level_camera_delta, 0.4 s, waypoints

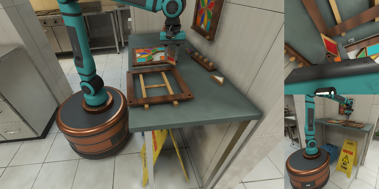R 126 307 666, 0 100 0, -99 0 10, 39. Camera 1232, -4 63 78, 100 6 0

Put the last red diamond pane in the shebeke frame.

R445500595501482501490
